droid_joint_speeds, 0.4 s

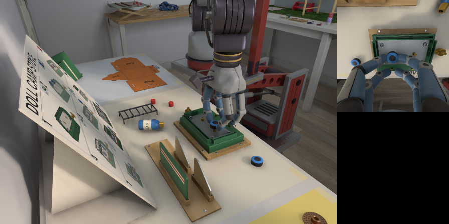R joints -54 28 115 0 37 151, 599 395 57, 0 -1 -100, -13 -99 1, 22, tips 18 -19 146, 18 19 146, -18 12 144, -18 -12 144. Torso joints 329. Base. Camera 985 760 393, -46 -73 -51, -84 55 -4

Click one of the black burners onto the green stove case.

[0.00, 0.04, 0.00, 0.00, -0.04, 0.00, 0.95, 0.000, 0.000, 0.000, 0.000, 0.000, 0.000, 0.000, 0.000, 0.000, 0.000, 0.000, 0.000, 0.000, 0.000, 0.000, 0.000]
